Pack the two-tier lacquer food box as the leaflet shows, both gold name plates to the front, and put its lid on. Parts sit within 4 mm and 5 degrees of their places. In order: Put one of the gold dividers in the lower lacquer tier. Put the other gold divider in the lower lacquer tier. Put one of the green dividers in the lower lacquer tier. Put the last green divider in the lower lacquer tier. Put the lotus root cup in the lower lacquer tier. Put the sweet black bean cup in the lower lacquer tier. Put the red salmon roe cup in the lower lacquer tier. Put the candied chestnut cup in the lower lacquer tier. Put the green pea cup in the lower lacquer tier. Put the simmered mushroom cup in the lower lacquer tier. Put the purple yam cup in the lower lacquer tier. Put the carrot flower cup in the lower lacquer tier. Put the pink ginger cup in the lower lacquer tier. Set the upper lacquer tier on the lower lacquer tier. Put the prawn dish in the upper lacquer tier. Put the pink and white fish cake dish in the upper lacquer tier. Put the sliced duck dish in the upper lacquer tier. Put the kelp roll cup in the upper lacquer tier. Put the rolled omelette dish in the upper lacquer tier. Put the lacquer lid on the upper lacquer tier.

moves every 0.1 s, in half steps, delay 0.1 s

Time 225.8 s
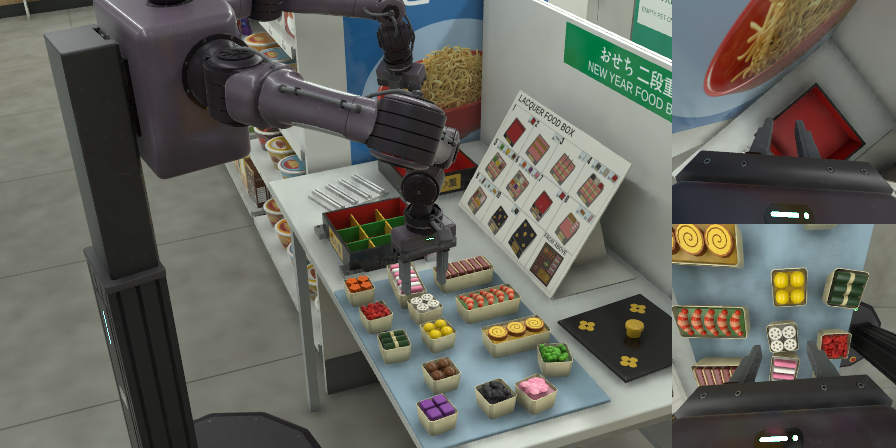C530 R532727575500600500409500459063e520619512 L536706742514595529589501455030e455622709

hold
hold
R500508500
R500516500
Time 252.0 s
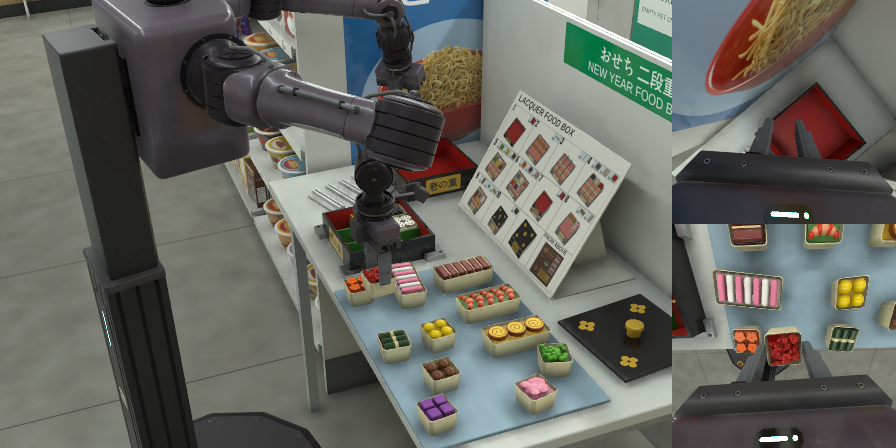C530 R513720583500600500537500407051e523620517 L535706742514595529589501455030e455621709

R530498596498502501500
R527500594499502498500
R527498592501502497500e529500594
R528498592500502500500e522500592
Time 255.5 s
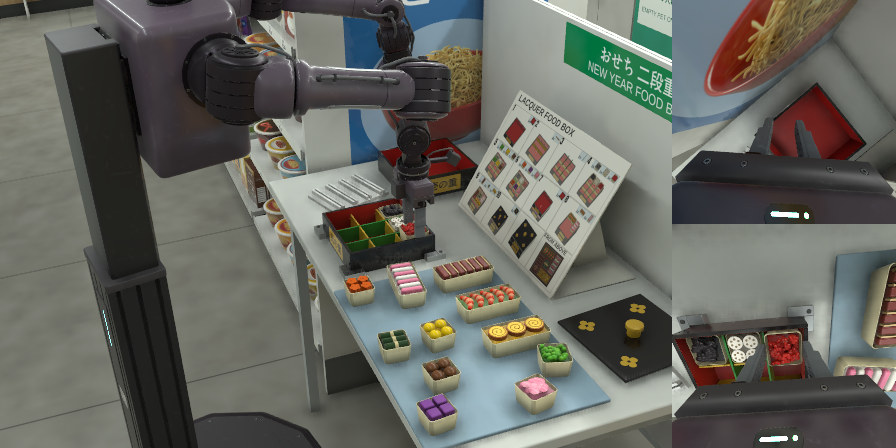C530 R532733640499600500532500405053e530629574 L535706742514595529589500455030e454621710

hold
hold
R498476492
R498456482
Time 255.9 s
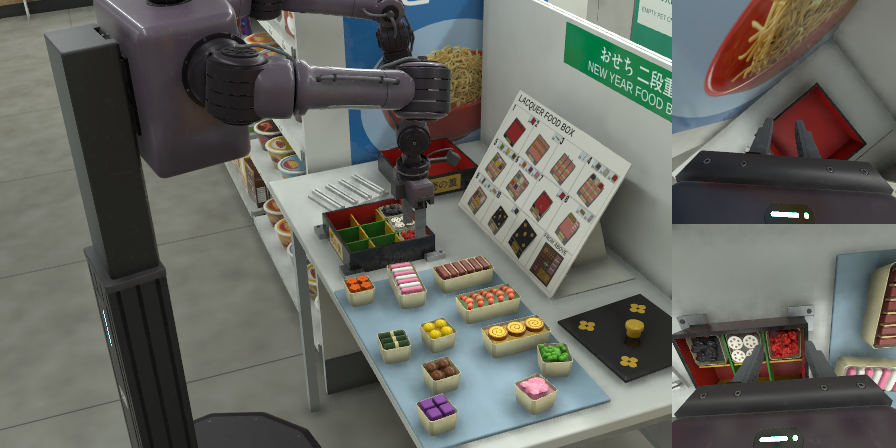C530 R532731639499600500532500405058e531628573 L535706743514595529589500455030e454621710

R502460451
R502474420500498500500
R503486401e510478417
R503496396500498500503e503482409
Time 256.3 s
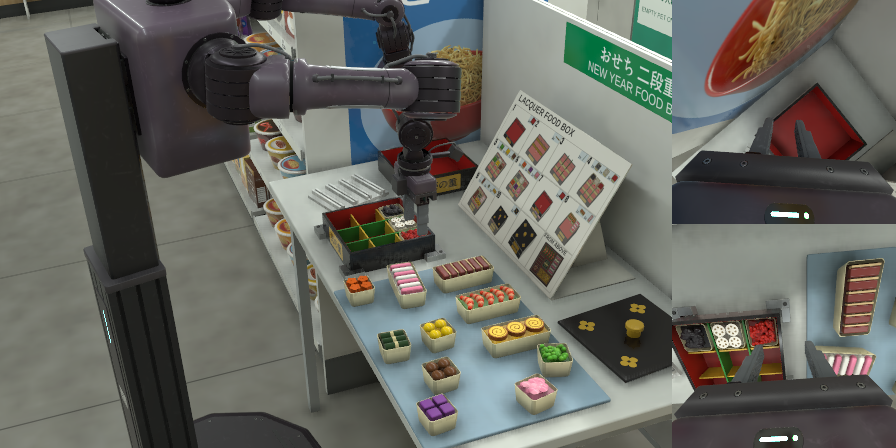C530 R533725624500600500533500406058e534623557 L535706742514595529589500455030e454621710

R503500396
R503502396500498500500
R502502397
R502502399
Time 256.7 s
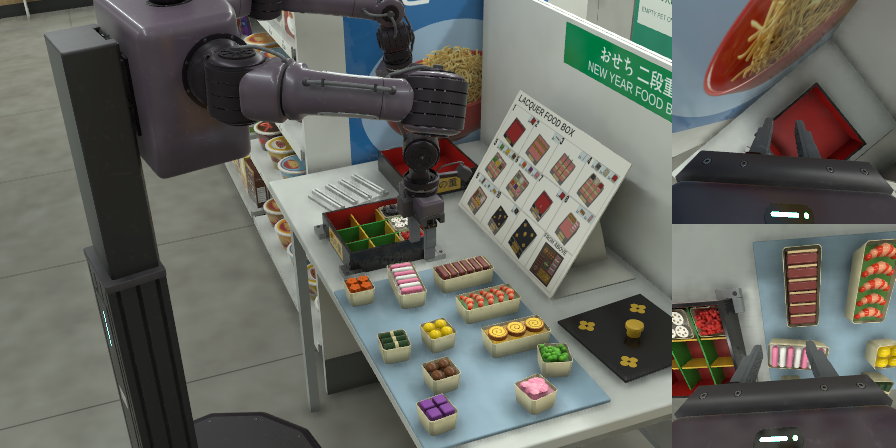C530 R534725601500600501534501406061e531621535 L535706742514595529589501455030e455621710

R502502399498498501500
R504502398
R503502396500498500500
R502502399500498500503
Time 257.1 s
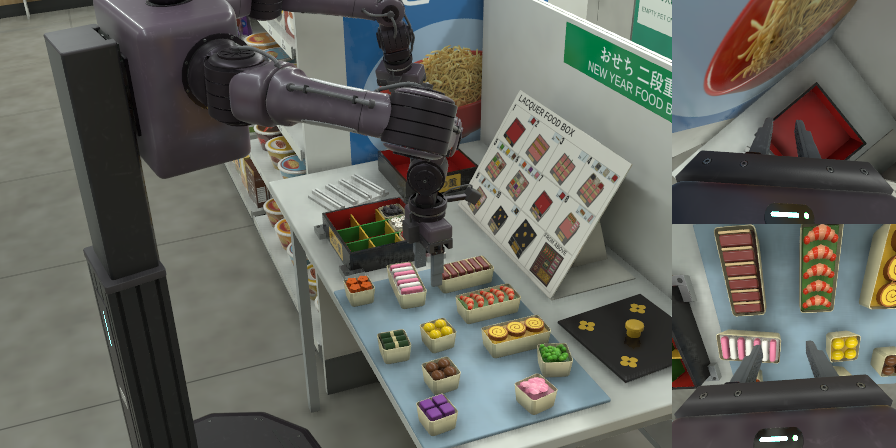C530 R535726578500600500535500406061e522620515 L535706742514595529589501455030e455621709

R503502403
R503502407500498500500
R501500429
R499500450500500500503
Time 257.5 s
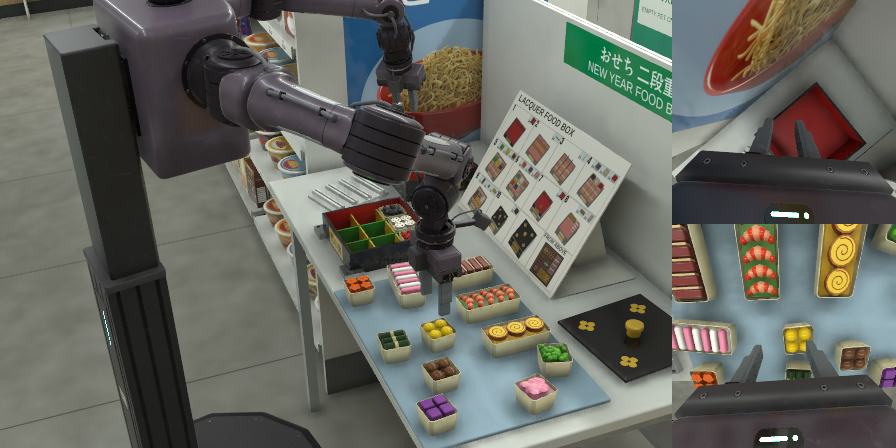C530 R536727559500600501536501407064e510619500 L535706742514595529589501455030e455621709

R499498475
R498498494
hold
hold
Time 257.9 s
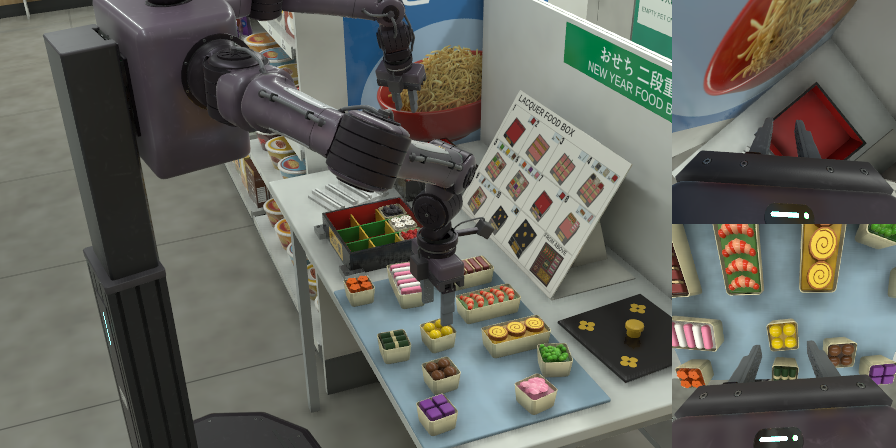C530 R536727555499600501536501407064e507619498 L535706742514595529589501455030e455621709

R498498501
hold
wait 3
R497498503
R497498505
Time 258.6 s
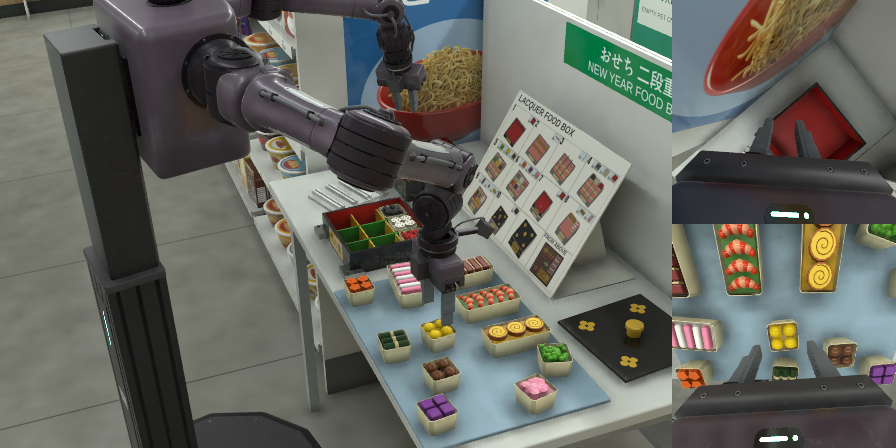C530 R536727556499600501536501407064e507619498 L535706742514595529589501455030e455621709

hold
hold
hold
R497506499
R497514499497498499497
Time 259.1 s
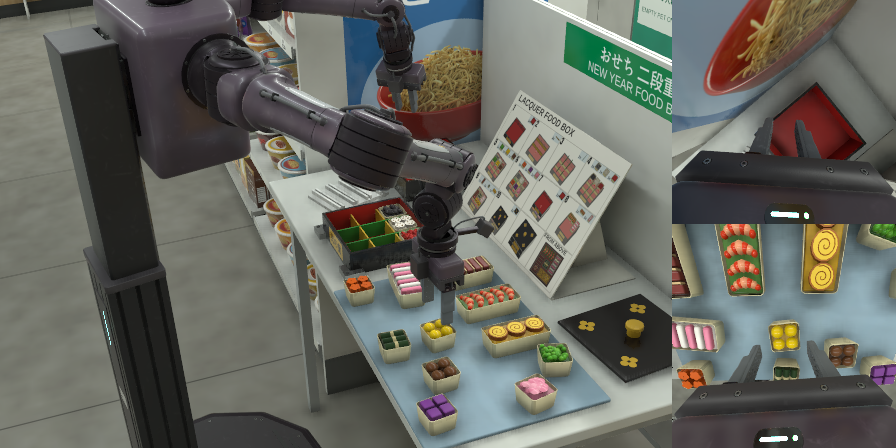C530 R536727556500600501536501407064e508619498 L535706742514595529589501455030e455621709

R498516501
R498516501
R500516500e514500512
R500516500500498500500e514500512
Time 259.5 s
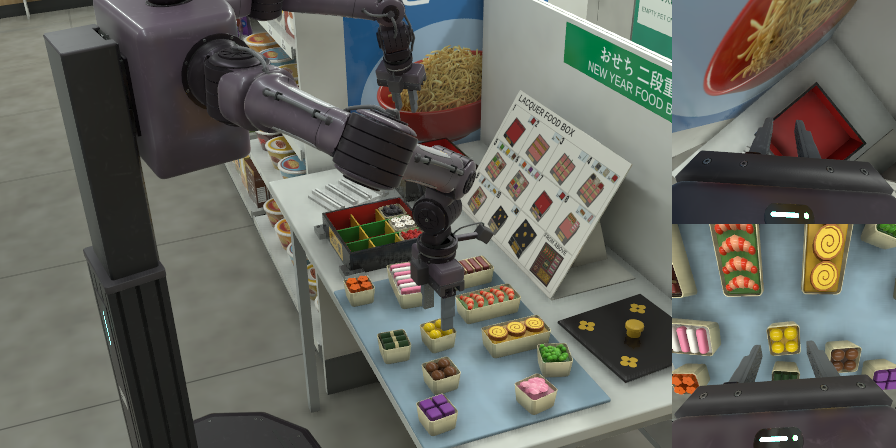C530 R536731556500600500537500407061e510620500 L536706742514595529589501455030e455621709

R498514501e515500514
R496516499500500500497
R498514501499500498496
R498514501
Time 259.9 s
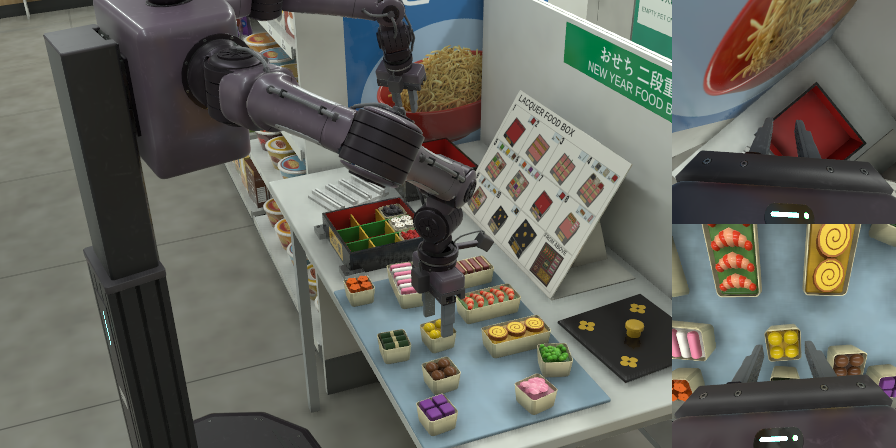C530 R537735556500600499538500407057e512620502 L535706742514595529589501455030e455621709

R498508501500500500497
hold
R498498501502500499497
hold
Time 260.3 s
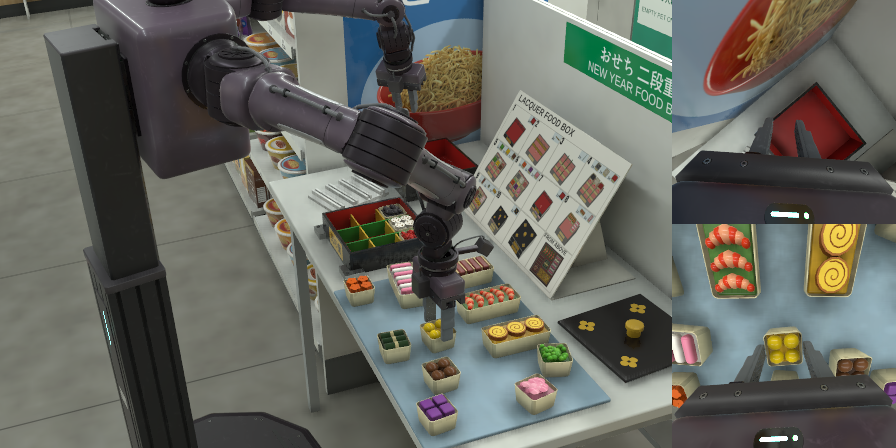C530 R537737556500600500538500407052e512620503 L536706742514595529589501455030e455621709

R496498499500500500500
hold
hold
hold
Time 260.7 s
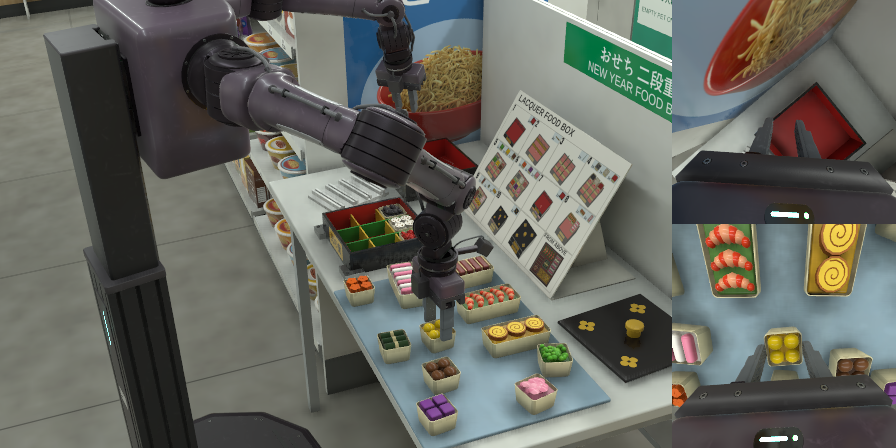C530 R536737556500600500538500407051e512620502 L535706742514595529589501455030e455621709

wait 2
R498474501
R499450503
R495428512
R490420528
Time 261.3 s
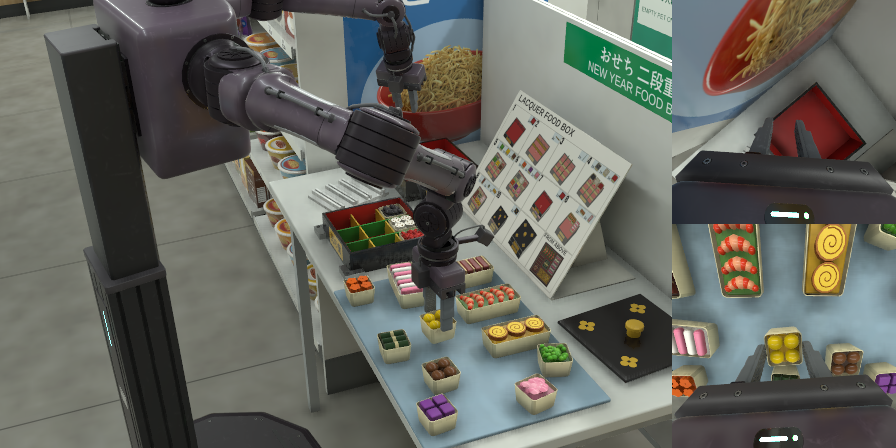C530 R536727557500600500538500407051e509619499 L536706742514595529589501455030e455621709

R482444558
R476476585498502501500
R476494598e572496576
R474498600500502500500e567496586
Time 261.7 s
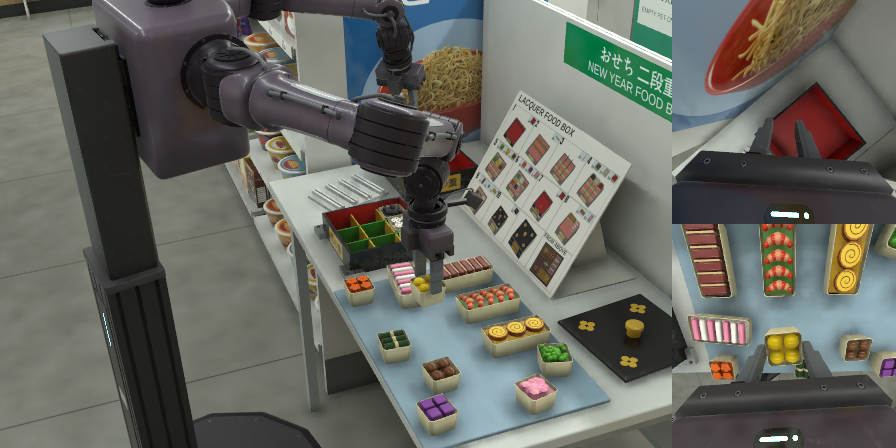C530 R532720573500600499537499407051e518617509 L535706742514595529589501455030e455621709

R472498599e559498590
R471498597500502500500
R471498597
R472498599502502499500
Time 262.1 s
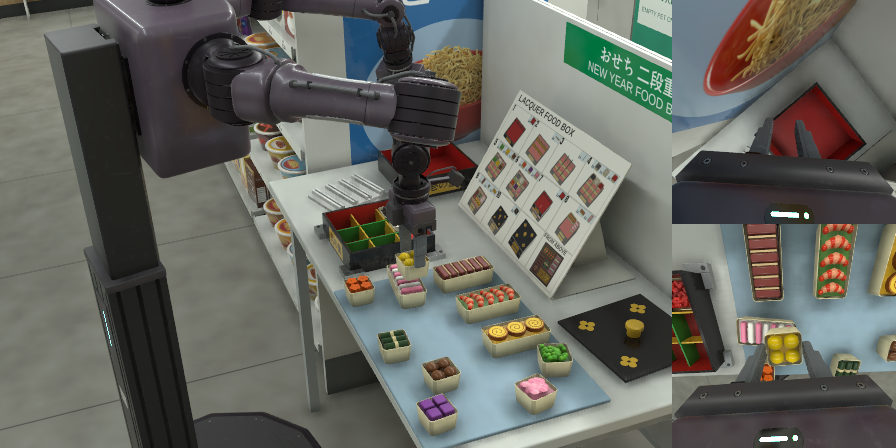C530 R526720595500600499536499407051e530618530 L535706742514595529589501455030e455621709

R474500598
R474500598500502500500
R474498598500502500500e512506607
R473498596
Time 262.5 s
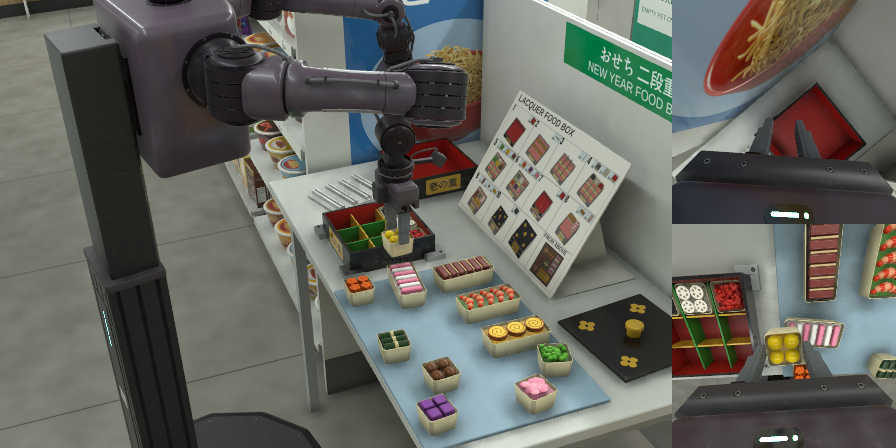C530 R521720618500600499534499406051e534620552 L536706742514595529589501455030e455621709

R473498596502502499500
R475498596
R477500593500502500500
R476502585500502500500
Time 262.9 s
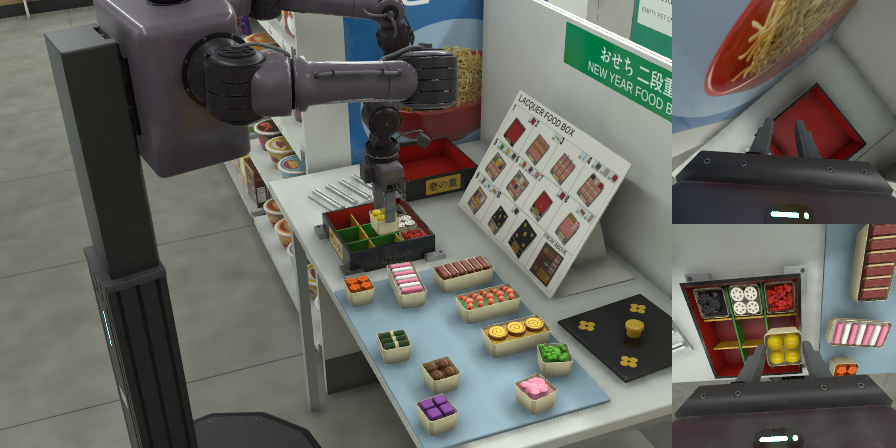C530 R515720639500600499533499406051e531623574 L535706742514595529589501455030e455621710

R482510564
R488516537
R494512514
hold
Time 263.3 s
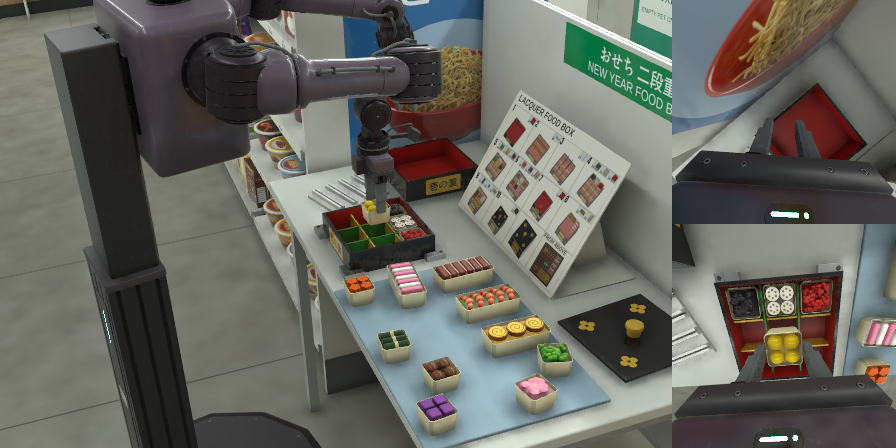C530 R512723650500600499532499405051e528626584 L535706743514595529589500455030e455621710

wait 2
R499498498
hold
R499498496
R500498494
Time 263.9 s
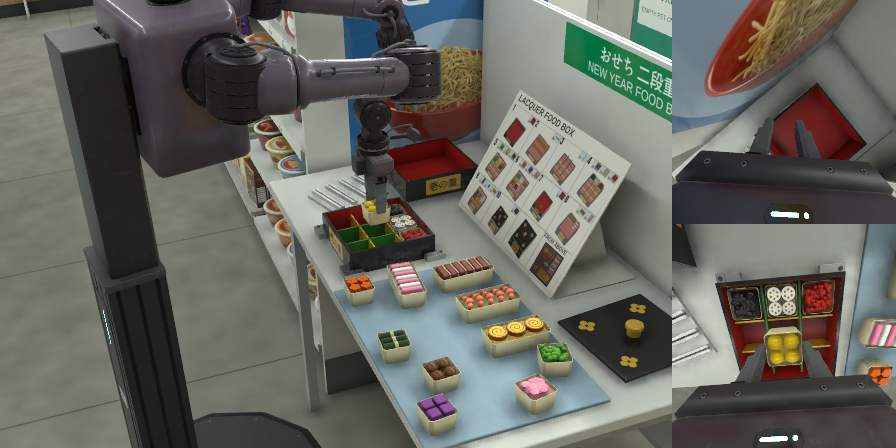C530 R512723650500600499532500405051e528626584 L535706743514595529589500455030e455621710

hold
hold
hold
R497502499
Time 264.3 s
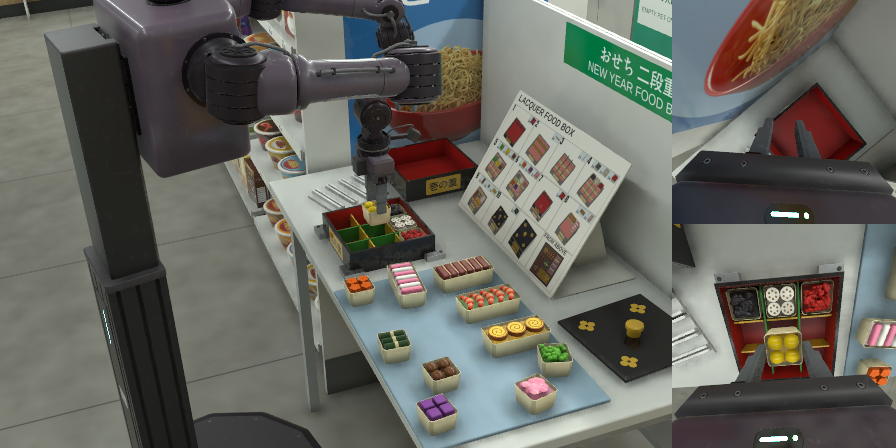C530 R512723649500600500532500405051e528626583 L535706743514595529589500455030e455621710

R497510499502502499500
R499524496
R499538496
R499546498
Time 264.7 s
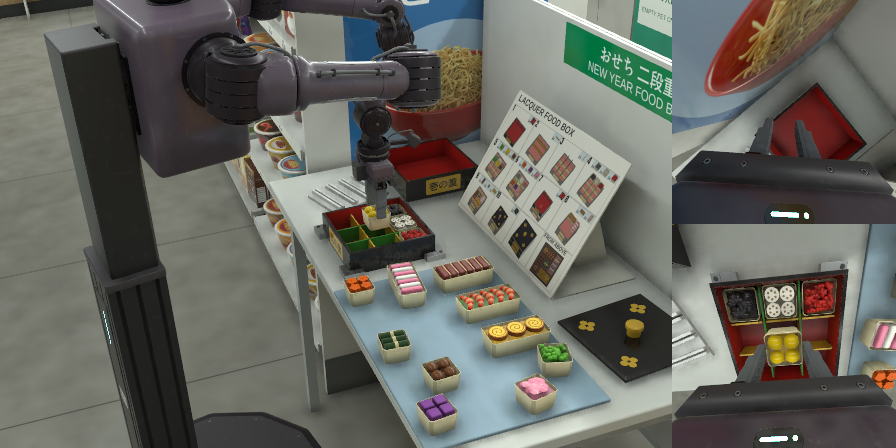C530 R512728649500600500532500405051e527629584 L535706742514595529589500455030e455621710

R499546498
R499534498
R499520496500500500506
R499508496
